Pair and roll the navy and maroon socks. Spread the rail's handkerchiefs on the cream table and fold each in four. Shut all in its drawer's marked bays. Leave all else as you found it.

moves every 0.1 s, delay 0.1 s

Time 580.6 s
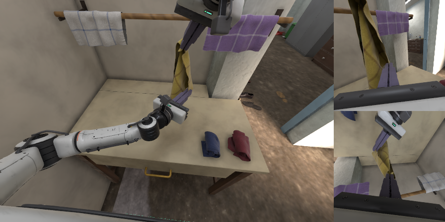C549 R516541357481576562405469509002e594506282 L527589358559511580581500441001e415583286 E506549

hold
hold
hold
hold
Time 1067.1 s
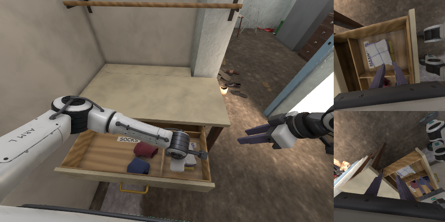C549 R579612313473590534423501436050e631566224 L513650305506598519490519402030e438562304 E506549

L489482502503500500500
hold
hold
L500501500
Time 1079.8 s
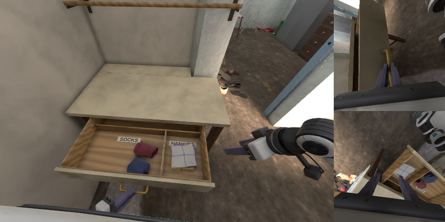C549 R569618304484593534409500459068e627573226 L463675278550555567495579439010e383582253 E506549

hold
L501500503
L501500505
L501500509
L502500513
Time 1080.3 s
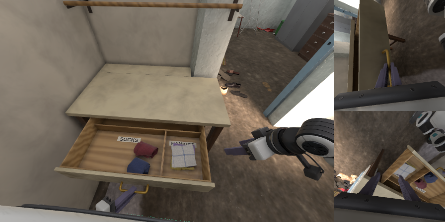C549 R569618304485593534409500459068e627573226 L463675278550556567494579439010e383582253 E506549

L502499519
L503499524
L503499527502500501500
L503499528
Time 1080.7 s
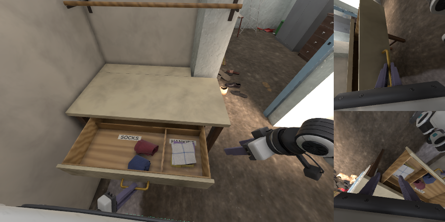C549 R569618304485593534409500459068e627573226 L464675283550556566494578438010e383581254 E506549

L503499529
L503499528
L503499528e505499512
L504499528
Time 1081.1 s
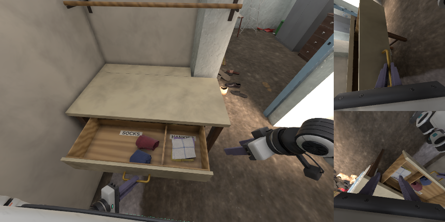C549 R569618305485593535409500459068e627573226 L464675291550556566494578438010e383580257 E506549

L504499528
L504499528
L504499528
L504499528
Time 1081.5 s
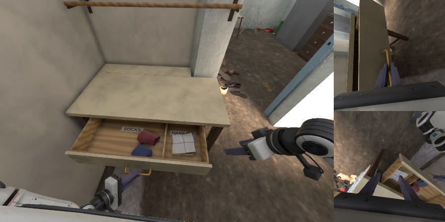C549 R569618305485593535409500459068e627573226 L465675299550556566494578438010e384579260 E506549

L504499527
L504499528
L504499528
L504499527
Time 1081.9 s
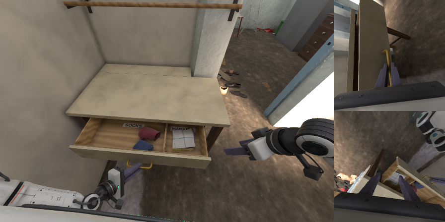C549 R569618305485593534409500459068e627573226 L466675307550556566494578438010e385578263 E506549

L504499527
L504499527e507500512
L505499528
L505499527
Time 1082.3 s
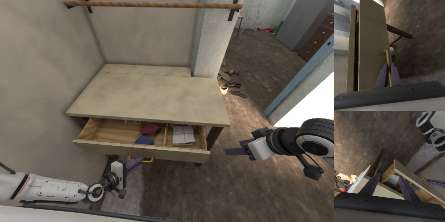C549 R569618305485593534409500459068e627573226 L467675315550556566494578438010e386578266 E506549

L505499527
L505499527
L505499527
L505500527
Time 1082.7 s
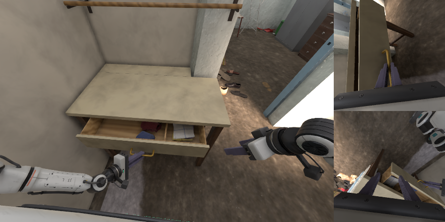C549 R569618305485593535409500459068e627573226 L468675323550556566494578438010e388578268 E506549

L505500526
L505500526
L505500526e510500512
L505500526
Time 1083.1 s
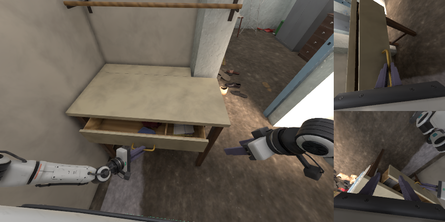C549 R569618305485593535409500459068e627573226 L468675330550556566494578438010e390578271 E506549

L505500526
L505500526
L505500525
L505500524
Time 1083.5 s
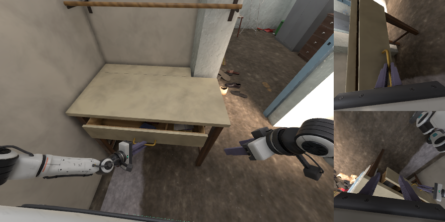C549 R569618305485593535409500459068e627573226 L469675339550556566494579438010e393578274 E506549

L505499523
L505499520
L505499518
L505499515
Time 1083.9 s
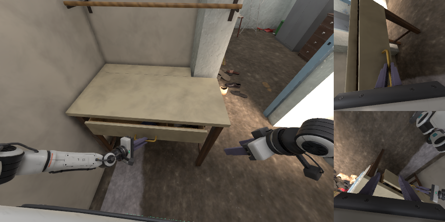C549 R569618304485593534409500459068e627573226 L470675345550556566494578438010e395579276 E506549

L505499513
L505499512
hold
L504499508
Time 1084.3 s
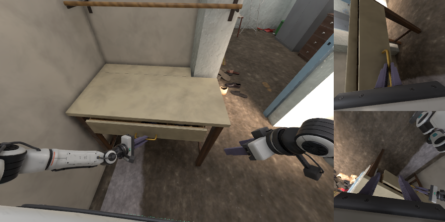C549 R569618305485593535409500459068e627573226 L470675347550556566494578438010e396579277 E506549

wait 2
L504499508
L504499510
L505499512
L505499512
L505499512
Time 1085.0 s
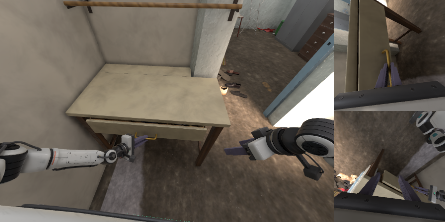C549 R569618305485593535409500459068e627573226 L470675349550556566494579438010e397579277 E506549

L505499512
L505499512
L505499512
L505499512e507499508
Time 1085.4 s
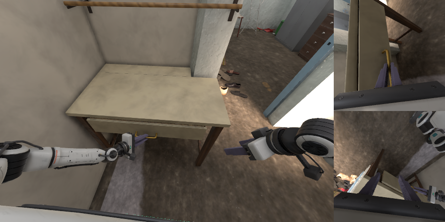C549 R569618305485593535409500459068e627573226 L470675350550556566494579438010e398579278 E506549

L505499512
L505499512
L505499511
L505499511
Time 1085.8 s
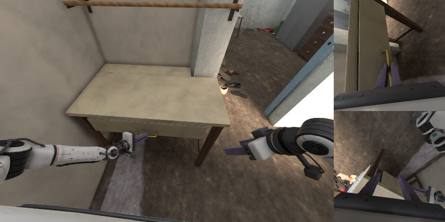C549 R569618304485593534409500459068e627573226 L470674353550556566494579438010e399579279 E506549

L505499512
L505499512
L505499510
L505499509
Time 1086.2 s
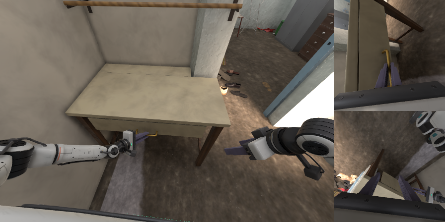C549 R569618305485593535409500459068e627573226 L471674354550556566494579438010e399579280 E506549

L505499509
L505499510
L505499510
L505499509
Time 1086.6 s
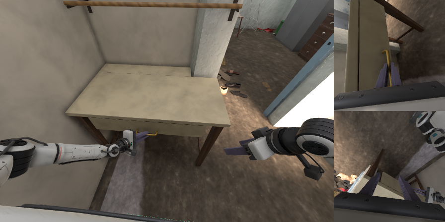C549 R569618305485593535409500459068e627573226 L471674355550556566494579438010e400579280 E506549

L505499509
L505499510
L505499511
hold
L505499513
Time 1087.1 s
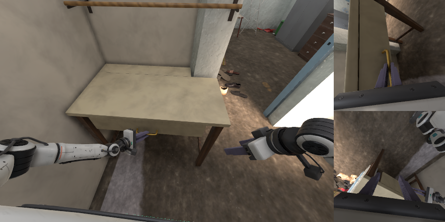C549 R569618305485593535409500459068e627573227 L471675356550556566494578438010e400579280 E506549

hold
L500501501500500500500
hold
hold
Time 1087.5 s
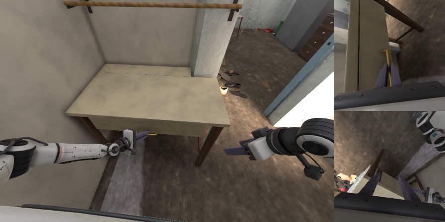C549 R569618304485593534409500459068e627573226 L471674356550556566494578438010e400579280 E506549

hold
hold
hold
L500501501500500501505
L500501500501500501510
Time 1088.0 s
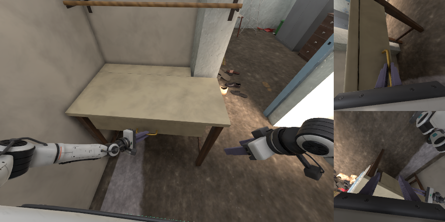C549 R569618304485593534409500459068e627573226 L471675356550556566495578438010e400579280 E506549

L500500500501500501507
L500500500500500501514
L499501499500500501500
hold
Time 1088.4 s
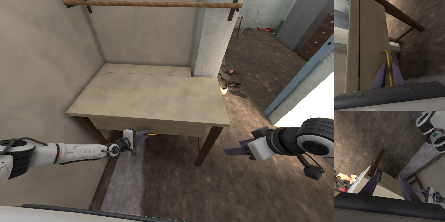C549 R569618304485593534409500459068e627573226 L471674356550556567494579439020e400579280 E506549

hold
L500500500
hold
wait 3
L498497496500500500503
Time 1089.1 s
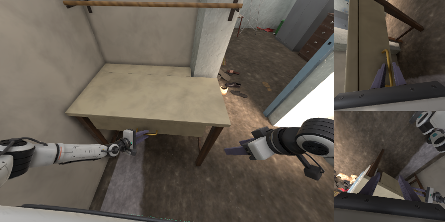C549 R569618304485593534409500459068e627573226 L470674355549556567494579439024e400579280 E506549

L495494492500500500505
L492490488
L489487485501500500515
L486484480
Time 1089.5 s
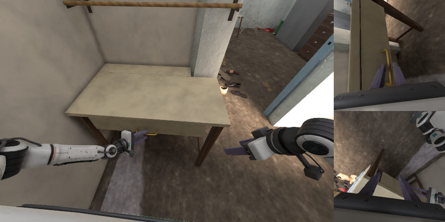C549 R569618304485593534409500459068e627573226 L468672352549556567494579439029e396577278 E506549

L483480476500500500512
L480476473e473476487
L479475471500500500508
L480477472
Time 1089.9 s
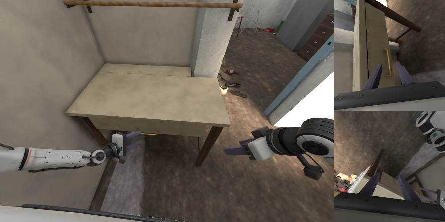C549 R569618304484593534409500459068e627573226 L461663342549556567493579439051e385569273 E506549

L483480476
L491489485
L497497495
hold
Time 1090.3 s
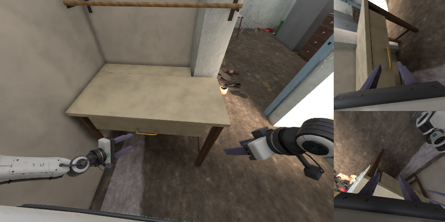C549 R569618304484593534409500459068e627573226 L454655332549556567493579439059e376561265 E506549

hold
hold
hold
hold
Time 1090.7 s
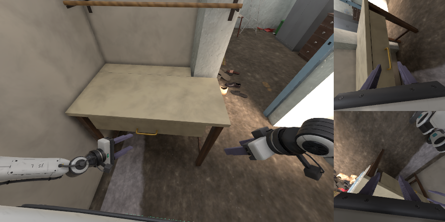C549 R569618304485593534409500459068e627573226 L453655332549556567494579439059e376561265 E506549

hold
hold
hold
hold
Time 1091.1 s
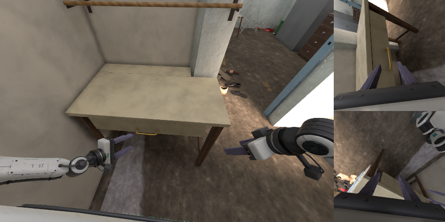C549 R569618304485593534409500459068e627573226 L453655332549556567494579439059e376561265 E506549

hold
hold
hold
hold
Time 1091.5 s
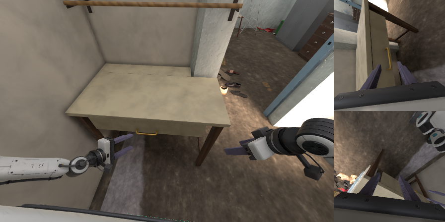C549 R569618304485593534409500459068e627573226 L453655332549556567494579439059e376561265 E506549

done
